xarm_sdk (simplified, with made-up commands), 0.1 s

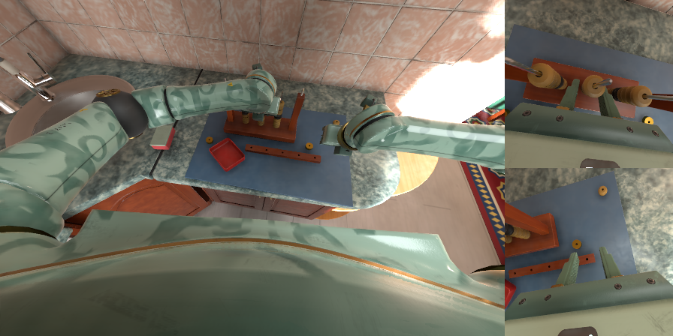R 421 -220 123, 49 -5 -87, -12 -99 0, 40. L 545 3 109, 54 -6 -84, -11 -99 -1, 35. Base. Camera 102 4 559, 44 3 -90, 7 -100 0
right.set_servo_cartesian([421.3, -220.5, 123.2, -179.8, -29.5, -6.7])
right.set_gripper_position(306)
left.set_servo_cartesian([544.5, 3.3, 109.1, -179.6, -33.1, -6.8])
left.set_gripper_position(274)
base.move(0.0, 0.0, 0.0)

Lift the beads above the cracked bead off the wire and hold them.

left.set_servo_cartesian([550.0, 2.6, 103.5, -179.6, -33.2, -6.8])
base.move(0.1, 0.2, 0.0)
